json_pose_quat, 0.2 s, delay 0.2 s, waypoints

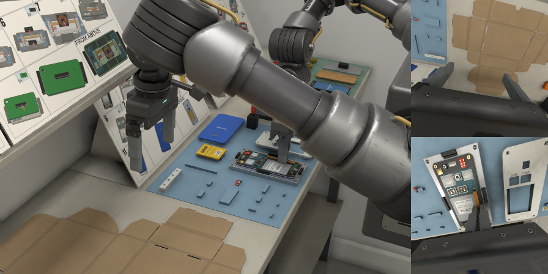R 404 -254 28, 0 0 -100, 3 -100 0, 5. L 537 147 215, 0 0 -100, 0 100 0, 110. Base. Camera 17 1048 823, 36 -79 -49, -90 -43 4
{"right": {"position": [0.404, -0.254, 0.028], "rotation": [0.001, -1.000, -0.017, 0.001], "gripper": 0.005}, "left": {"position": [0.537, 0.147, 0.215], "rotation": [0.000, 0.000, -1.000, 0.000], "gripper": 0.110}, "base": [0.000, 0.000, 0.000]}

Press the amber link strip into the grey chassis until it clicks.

{"right": {"position": [0.403, -0.254, 0.028], "rotation": [0.000, -1.000, -0.013, 0.001], "gripper": 0.012}, "left": {"position": [0.538, 0.146, 0.215]}}
